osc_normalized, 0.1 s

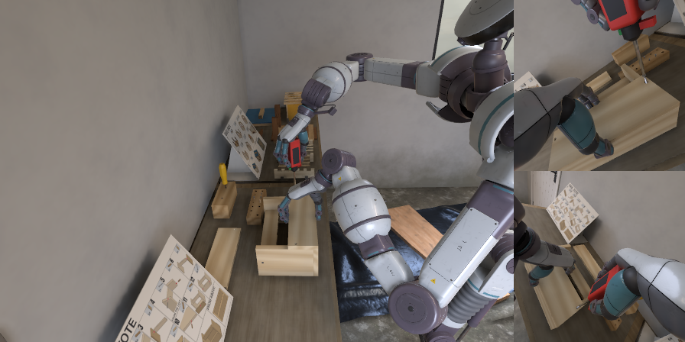R 578 -143 1124, 0 0 -100, 85 52 0, 35, tips 22 29 153, 30 84 155, 6 85 154. L 550 -4 973, 1 2 -100, -100 0 -1, 88, tips 22 -4 153, 30 -112 155, 6 -113 154. Base. Camera 536 945 1704, 14 -86 -49, -99 -11 -9

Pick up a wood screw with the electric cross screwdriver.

[0.000, 0.000, -0.013, 0.000, 0.000, 0.000, 0.66, 0.000, 0.000, 0.000, 0.000, 0.000, 0.000, 0.000, 0.000, 0.000, 0.000, 0.000, 0.000, 0.000, 0.000, 0.000, -0.24, 0.000, 0.000, 0.000, 0.000, 0.000, 0.000, 0.000, 0.000, 0.000, 0.000, 0.000, 0.000]
